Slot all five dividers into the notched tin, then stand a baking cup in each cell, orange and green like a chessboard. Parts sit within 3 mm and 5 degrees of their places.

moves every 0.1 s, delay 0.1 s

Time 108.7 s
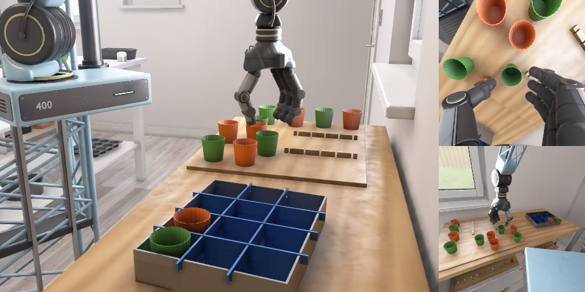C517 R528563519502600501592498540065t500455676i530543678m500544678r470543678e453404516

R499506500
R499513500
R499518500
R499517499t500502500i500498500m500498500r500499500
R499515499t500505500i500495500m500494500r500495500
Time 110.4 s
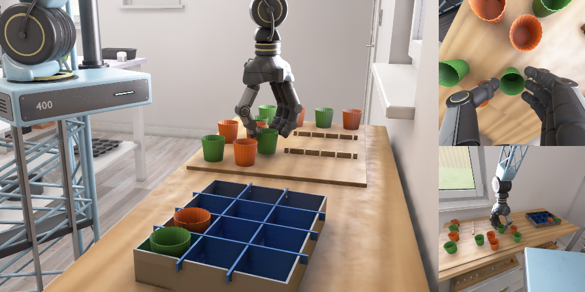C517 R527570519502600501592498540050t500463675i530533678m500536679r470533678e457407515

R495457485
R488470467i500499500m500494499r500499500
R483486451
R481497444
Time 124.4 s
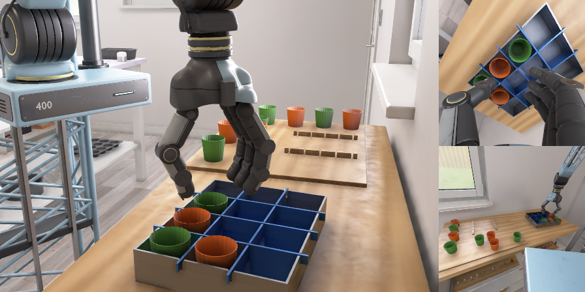C517 R498561406502600500592498540065t500455676i530543678m500543678r470543678e442410470

R498501560
R498501559
R498500558
R498501559
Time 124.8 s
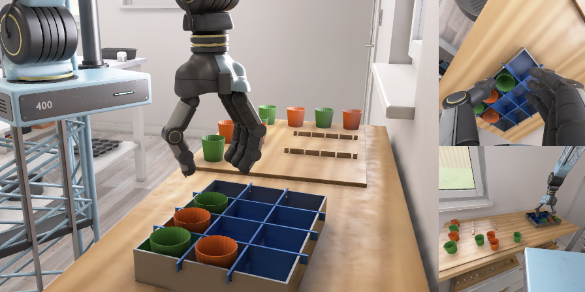C517 R497562434502600500592498540065t500455676i530543678m500543678r470543678e440404483

R498501559
R498501559
R499500559
R498501560
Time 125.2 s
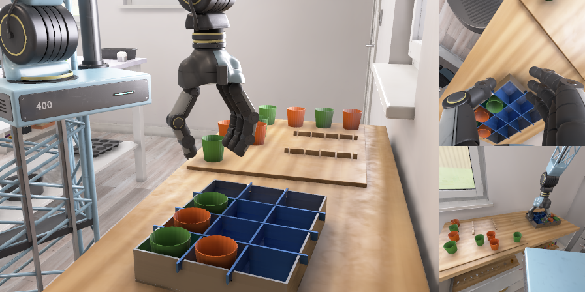C517 R496562457502600500592498540065t500455676i530543678m500543678r470543678e436399494

R499501559
R498501559
R499501559
R498501559
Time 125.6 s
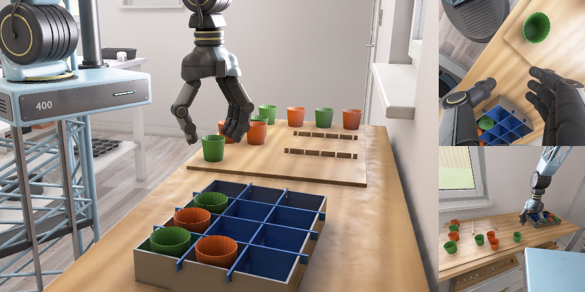C517 R495562482502600500592498540065t500455676i530543678m500543678r470543678e433397504

R498501556
R498501546
R499501534
R500500518
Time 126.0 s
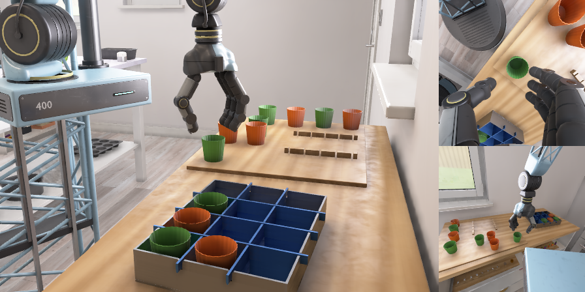C517 R494563504502600500592498540065t500455676i530543678m500543678r470543678e432395512

hold
hold
hold
hold
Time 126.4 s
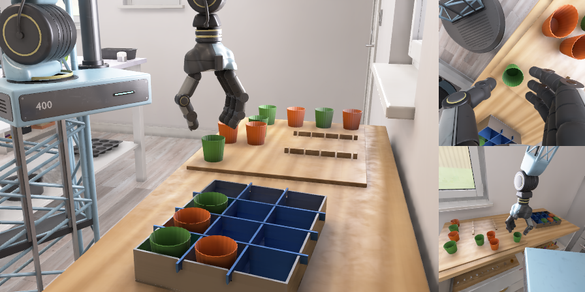C517 R494563508502600501592498540065t500455676i530543678m500543678r470543678e431395514

R500507500
R501514500
R501518500
R501516500t500502500i500498500m500498500r500498500
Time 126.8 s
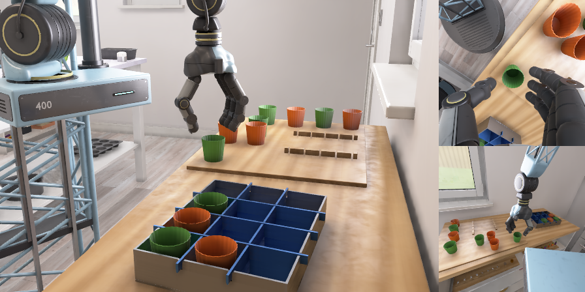C517 R494566508502600501592498540065t500455676i530543678m500543678r470543678e434396513

R500514500t500505500i500495500m500494500r500495500
R500512499t500509500i500491500m500491500r500492500
R500508500t500505500i500495500m500494500r500495500
Rt500505500i500495500m500494500r500495500
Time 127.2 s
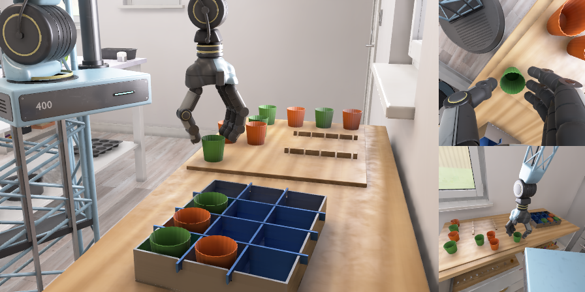C517 R494572508502600501592498540056t500459676i530539678m500539679r470539678e441399512

Rt500501500i500495500m500499500r500495500
Rt500503499i500499500m500498499r500499500
Rt500504499i500499500m500497499
Rr500501500
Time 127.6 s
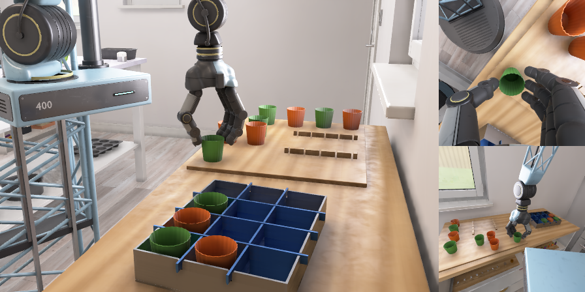C517 R494572509502600501592498540051t500462676i530533678m500536679r470533678e442399512

Rt500504500i500499500m500496500r500499500
R500495499
R500485499m500495499
R500471499t500504500i500499500m500494499r500499500
R500459498t500504499
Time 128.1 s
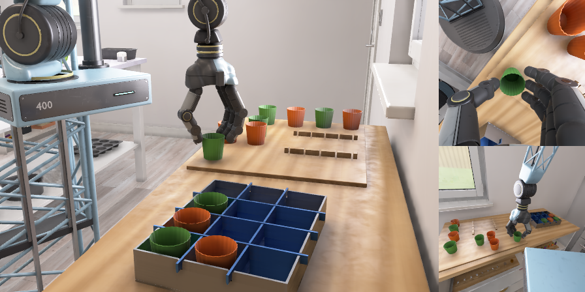C517 R494570508502600501592498540050t500463676i530533678m500537679r470533678e439398512

R501459487
R503469467
R505484451
R505495444
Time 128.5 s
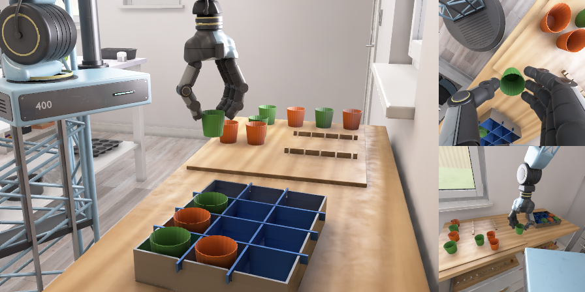C517 R495555503503600501592497540049t500464676i530532678m500536679r470533678e424393513

R505501443e514505485
R504503443
R505503443
R505503443
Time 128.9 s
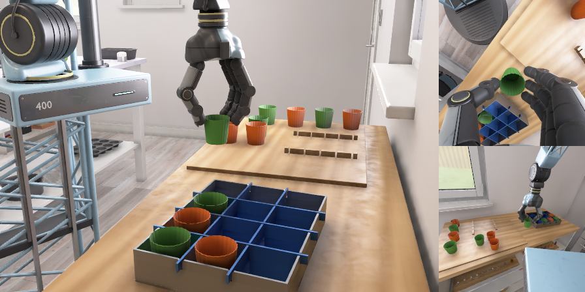C517 R497554480502600502592498540049t500464676i530532678m500536679r470533678e428395506

R505503443
R504503443
R504503443
R504502443
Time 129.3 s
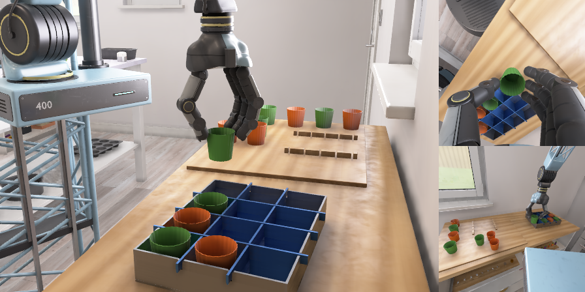C517 R500555457502600502592498540049t500464676i530532678m500536679r470533678e435398497

R505502444
R505503444
R505503444
R505503443
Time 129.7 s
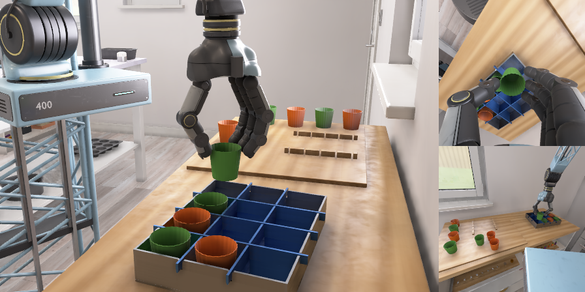C517 R502556434502600502592498540049t500464676i530532678m500536679r470533678e440403485

R505502444e513516473
R504502445e513517473
R504502452
R503502462
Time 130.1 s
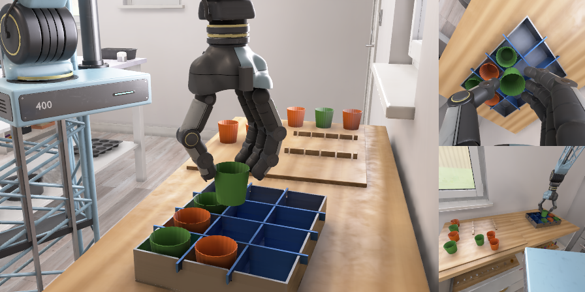C517 R504557411502600502592498540049t500464676i530532678m500536679r470533678e446410474

R502501476
hold
R500500498
hold
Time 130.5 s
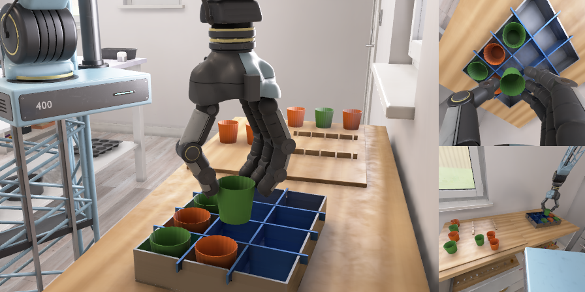C517 R505558400502600501592498540049t500464676i530532678m500536679r470533678e448414467

hold
hold
hold
R500510501
R500521500
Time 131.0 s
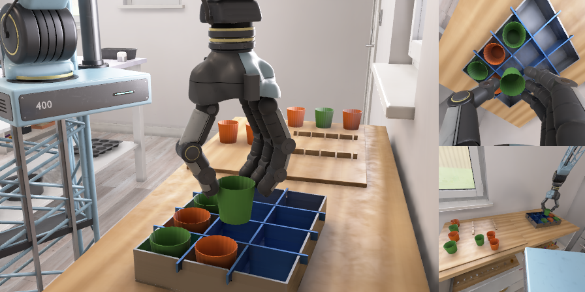C517 R505558400502600501592498540049t500464676i530532678m500536679r470533678e447414467

R500528500
R500526500
R499521500
R499516500t500503500m500495499
